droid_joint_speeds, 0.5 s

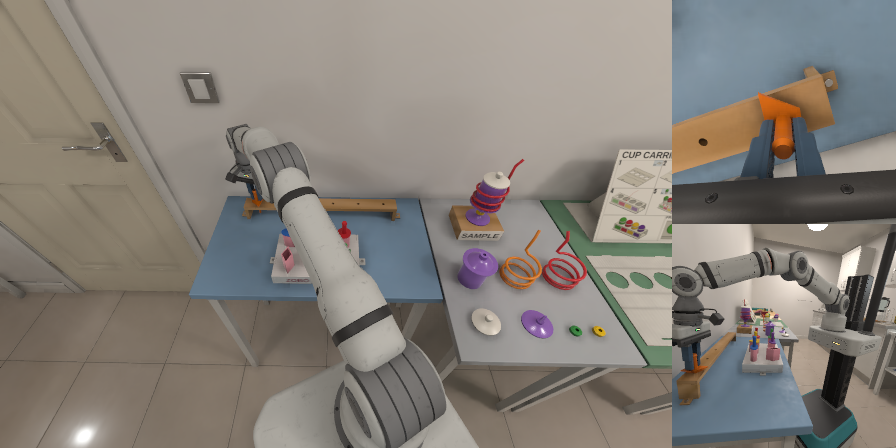R joints -4 68 46 0 66 44, 796 50 87, 0 -1 -100, 65 76 0, 15. Torso joints 518. Base. Head -25 48. Camera -4 117 768, 61 -28 -74, -42 -91 0

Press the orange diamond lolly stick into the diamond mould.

[0.00, -0.11, -0.01, 0.00, 0.11, 0.00, 0.93, 0.000, 0.000, 0.000, 0.000, 0.00, 0.00]
